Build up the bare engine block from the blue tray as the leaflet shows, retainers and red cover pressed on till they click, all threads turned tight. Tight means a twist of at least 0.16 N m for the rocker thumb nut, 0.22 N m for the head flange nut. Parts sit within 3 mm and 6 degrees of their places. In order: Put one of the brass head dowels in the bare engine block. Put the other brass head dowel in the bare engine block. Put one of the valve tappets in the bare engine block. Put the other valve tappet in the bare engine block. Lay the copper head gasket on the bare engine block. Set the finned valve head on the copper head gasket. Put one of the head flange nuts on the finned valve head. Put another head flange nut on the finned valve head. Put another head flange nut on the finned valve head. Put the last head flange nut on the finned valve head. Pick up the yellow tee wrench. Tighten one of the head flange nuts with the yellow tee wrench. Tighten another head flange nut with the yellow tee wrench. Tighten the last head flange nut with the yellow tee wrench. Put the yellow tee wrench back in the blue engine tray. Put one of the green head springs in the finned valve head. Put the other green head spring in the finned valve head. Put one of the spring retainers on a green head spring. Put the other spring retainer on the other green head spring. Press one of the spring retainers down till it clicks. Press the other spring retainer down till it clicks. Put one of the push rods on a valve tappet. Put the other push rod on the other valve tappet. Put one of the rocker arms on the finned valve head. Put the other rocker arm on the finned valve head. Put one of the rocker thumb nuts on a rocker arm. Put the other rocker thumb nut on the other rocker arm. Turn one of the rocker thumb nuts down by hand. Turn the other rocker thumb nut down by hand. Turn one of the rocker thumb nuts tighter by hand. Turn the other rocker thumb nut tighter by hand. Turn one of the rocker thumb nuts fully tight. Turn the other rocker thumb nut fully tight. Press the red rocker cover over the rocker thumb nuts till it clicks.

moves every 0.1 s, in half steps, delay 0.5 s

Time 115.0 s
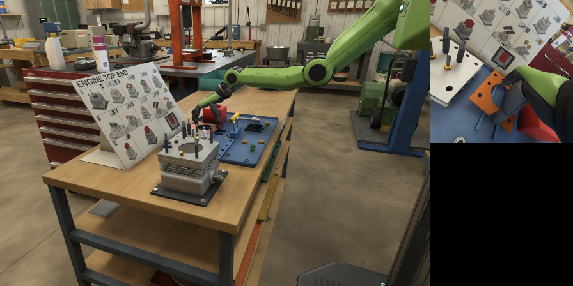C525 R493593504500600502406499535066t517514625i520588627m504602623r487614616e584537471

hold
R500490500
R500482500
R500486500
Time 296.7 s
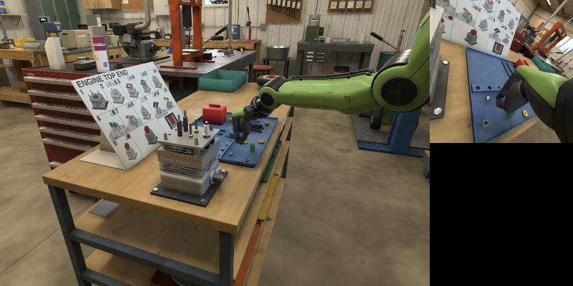C525 R520587447493599512448486584000t514538623i519548625m507544567r490541561e587524371

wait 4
R498504501503494495500t501503499m500500501
R494508502508486491500t500499500i499507501m500500503r500500502
R492512501511480488500t500492501i498514502m500499505r500499504
R491514499512476484500t500489500i498520502m500500505r500499505
R489512499512476484500t501492501i498516501m500500504
R489512499512476486500i499507498
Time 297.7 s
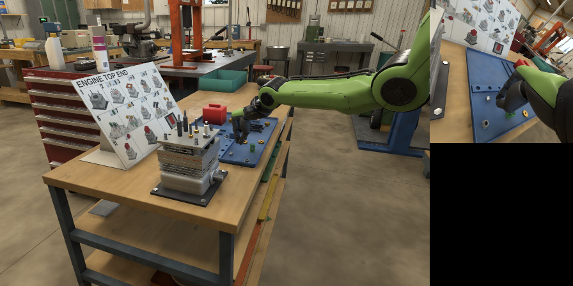C525 R520587447493599512448486584000t514538623i519549625m507544567r490541561e587524371

R489512499514476485500t500500501i499500499
R489512499513476483500t500501500
R489510499512476484500t500502500i499499500
R489510499512476486500
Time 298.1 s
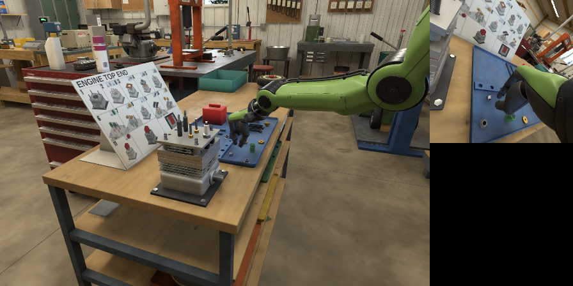C525 R518589447500598518436486576005t514531623i517559628m507543572r490540565e584524371

R489510497514476485500
R489508497514478485500
R489506499511480488500
R491506499509484489500
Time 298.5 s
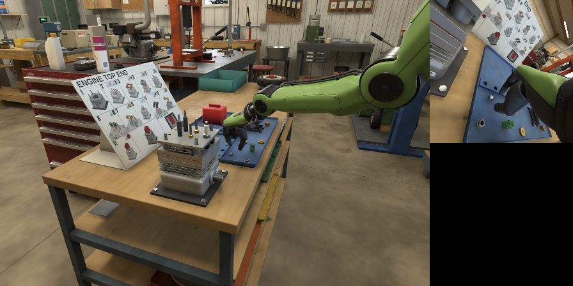C525 R516592448508595529421488560011t514528624i516565626m507544574r490540566e580523371

Rt500501500
hold
hold
hold
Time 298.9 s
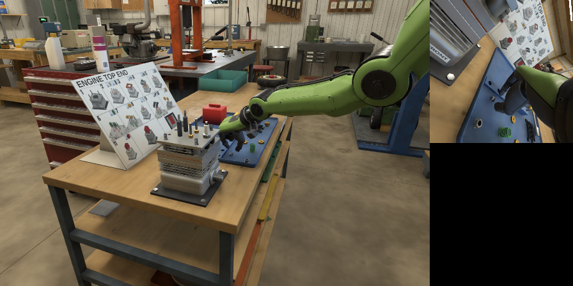C525 R514594448512591540411492545010t515529624i515565626m507544574r490540566e577522371

R500500500
hold
hold
Rt500502500i500498500
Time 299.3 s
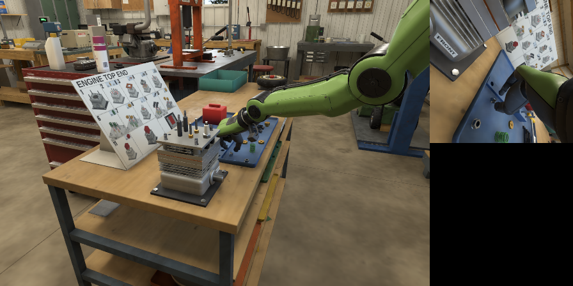C525 R513594448513589543408494540009t515530624i515565626m507544574r490540566e576522371

Rt501505499i501493498m500500499r500500499
R500502500t500502500i500498500m499500500r499500500
R503508501t501505498i501494498m500500499r500500499
R503514501t500498500i500502500m500500501r500500501
R502514499t500498501i500503501
R500512500i499504501
R502512499
R500512500m500500499
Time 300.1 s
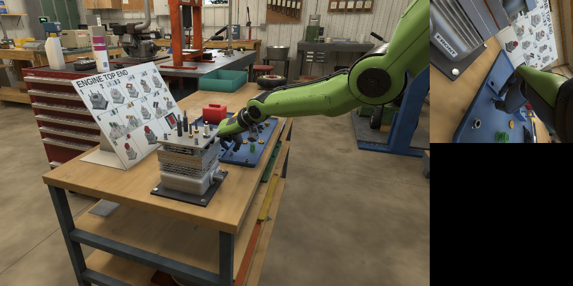C525 R513595448513589544408494540004t515533624i516561625m506544574r490540566e576521371

R499508498
hold
hold
hold
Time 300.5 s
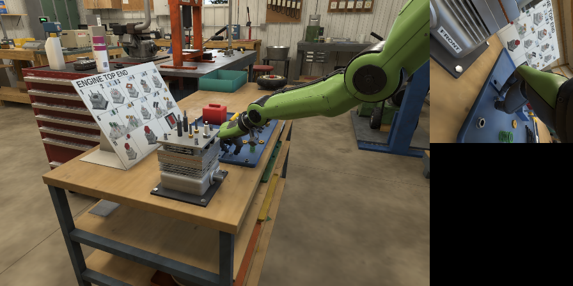C525 R514597448513589544408494540006t515532624i516563626m506544575r490540567e574520372

Rt500506500i501497501
hold
Rt500506500i501495500
Rt500505500i501493500
Rt500505500i501493500
Rt500504499i500495498r500500499
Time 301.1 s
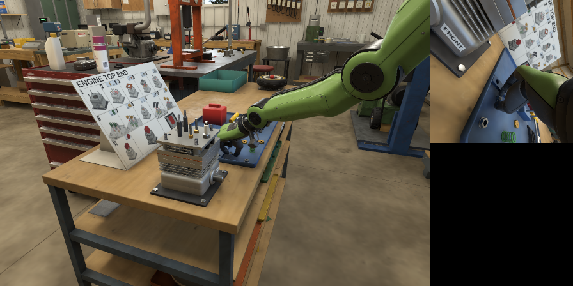C525 R514599448513589543408494540006t515532625i515562625m506544574r490540567e573520373

Rt500506497i500493496m500500497r500500497
Rt501507497
Rt501510497i501491498m500500497r500500497
Rt501509498i501492499m500500497r500500497
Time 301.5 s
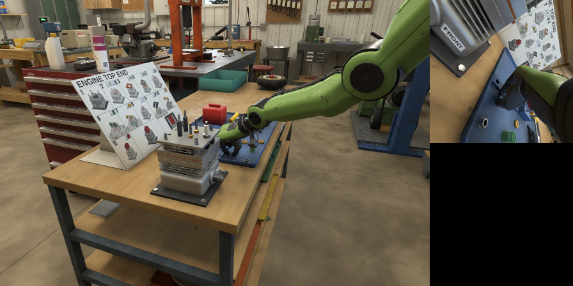C525 R514599448513589543408494540000t515538625i516558627m506544574r490540567e573520373

hold
Ri502491497m500500497r500501497
hold
hold
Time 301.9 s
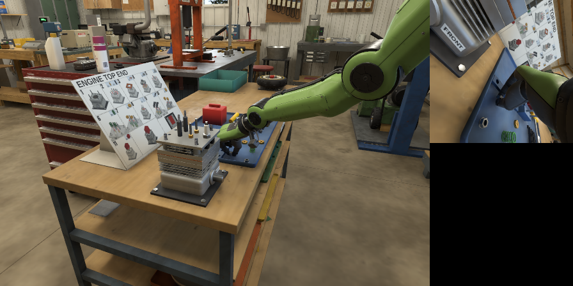C525 R514599448513589543408494540000t515539624i516556625m506544571r490540564e573520373

R500494500
R502490499
R510492497
R518496492
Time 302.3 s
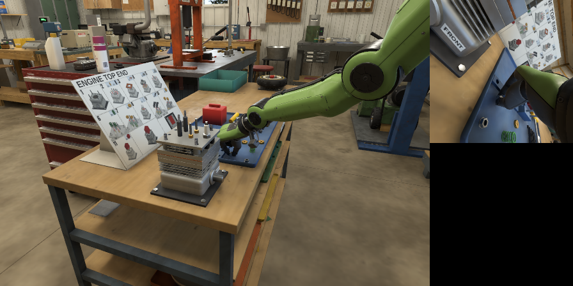C525 R514599448513589543408494540000t515539625i516556626m506544568r490541561e573520373

R528498489500502500500
R534500487
R530504488
R522506489
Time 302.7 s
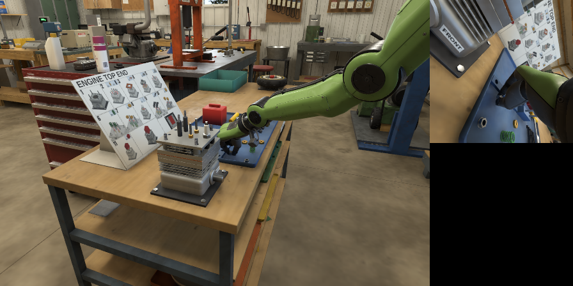C525 R514597448513589544408494540000t515539625i517555626m506544567r490541559e575521372

R513504494500500500500
hold
hold
hold
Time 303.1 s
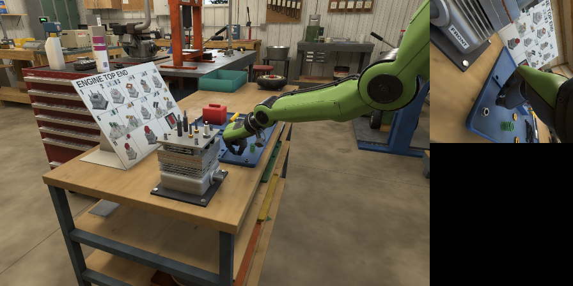C525 R520597446514589544409494541000t515539625i517555626m506544567r490541559e583525368

hold
R498504501
R498506501
Rt502509498i500492498m500500499r500501499
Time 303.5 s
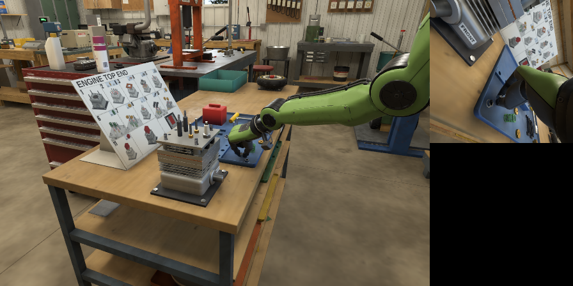C525 R522598445514589544409494541000t515539625i517555626m506544567r490541559e584525367

hold
hold
hold
Rt501506498i501493498
Rt500502499i500498499
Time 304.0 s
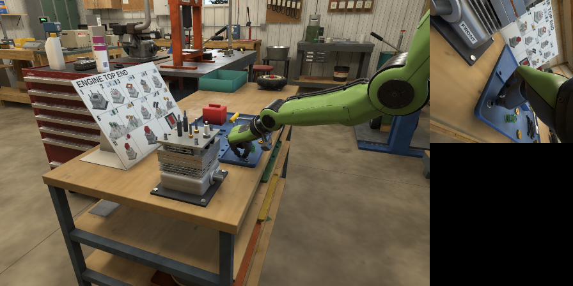C525 R522599445514589544409494541000t515539625i517556626m506544567r490541559e584525368

Rt500499500i500501500
Rt500498500i500502500
Rt500497500i500503500
Rt500496500i499504500
Rt500490499i499510499m500500502r500499503
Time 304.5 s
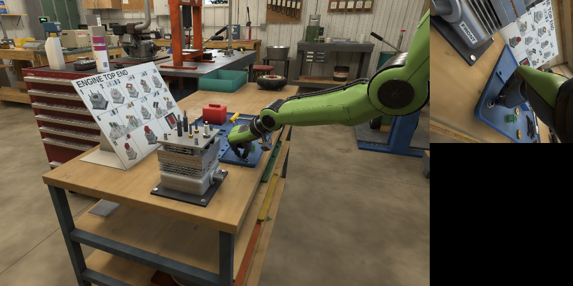C525 R522599445514589544409494541000t515539625i516556627m507544566r490542558e584525368

Ri499508499r500499505
Ri500504499m500500502r500499505
Rt500498500m500500502r500499504
Rm500500502
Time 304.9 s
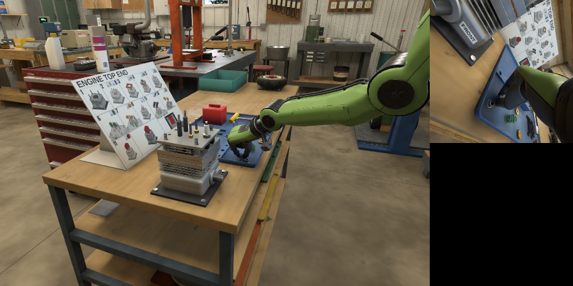C525 R522599445514589544409494541000t515537625i516558627m507544566r490542558e584525368

Rm500500502r500500502
Rm500500502r500500501
Rm500500502
Rm500500502
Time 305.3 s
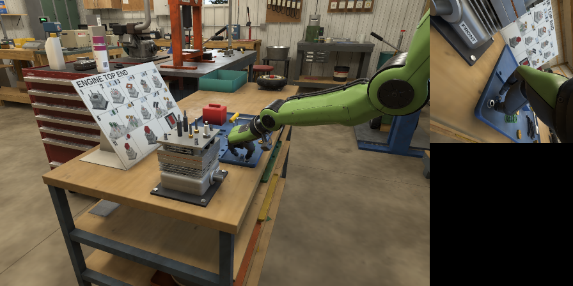C525 R522599445514589544409494541012t515528624i515567626m507544568r490541563e584525368

Rm499500502
Rm499500502
Rm500500502
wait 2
R496498501
R491496505
R489494506
R489494506
R491494505
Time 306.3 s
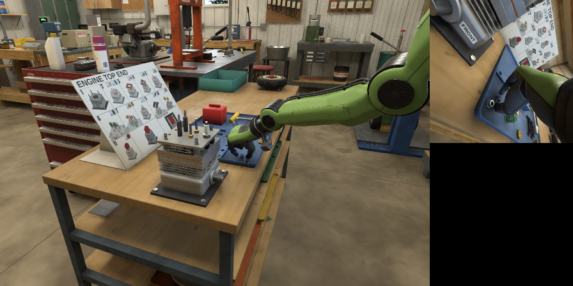C525 R522599445514589544409494541012t515527625i515566625m506543574r490540566e584525368

R490494503
R492496502
R492494502
R492492502
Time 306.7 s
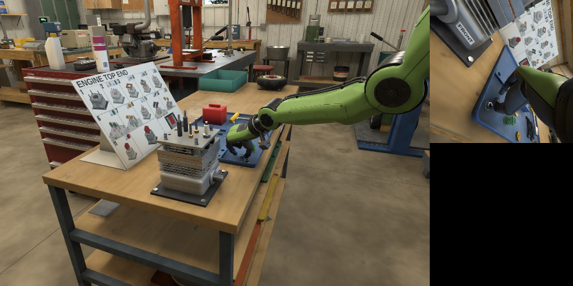C525 R521598446514589544409494541012t515527625i515566625m507543574r490540566e582525369

R492490502
R495484504
R498476501500502500500
R506470498
